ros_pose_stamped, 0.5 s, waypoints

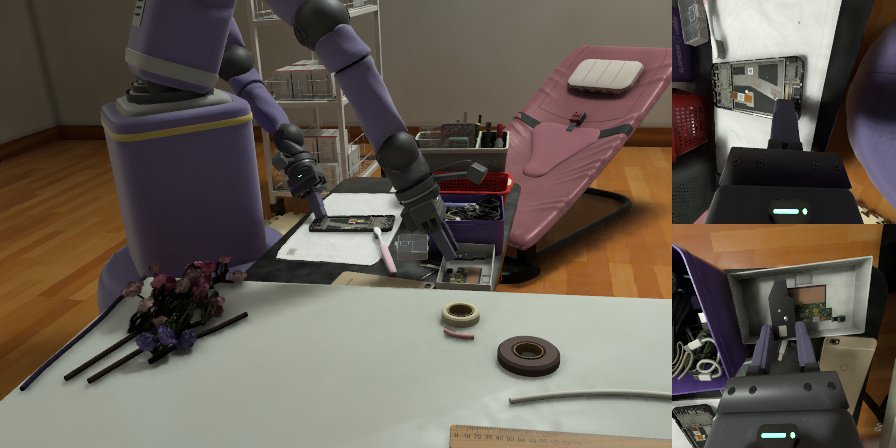R 308 -491 41, 32 -32 -89, -64 -76 4, 26. L 226 -161 21, 3 -69 -73, -63 55 -54, 0. Camera -225 -1267 459, 37 85 -36, 90 -43 -8
right_pose: {position: {x: 0.3084, y: -0.4906, z: 0.0407}, orientation: {x: 0.915, y: -0.330, z: 0.209, w: 0.097}}
right_gripper: {position: 0.0259}
left_pose: {position: {x: 0.2264, y: -0.1606, z: 0.0212}, orientation: {x: 0.318, y: -0.873, z: 0.352, w: 0.112}}
left_gripper: {position: 0.0000}

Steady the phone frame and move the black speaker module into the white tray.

right_pose: {position: {x: 0.3046, y: -0.4932, z: 0.0220}, orientation: {x: 0.912, y: -0.338, z: 0.210, w: 0.100}}
right_gripper: {position: 0.0409}
left_pose: {position: {x: 0.2259, y: -0.1607, z: 0.0199}, orientation: {x: 0.318, y: -0.874, z: 0.351, w: 0.111}}
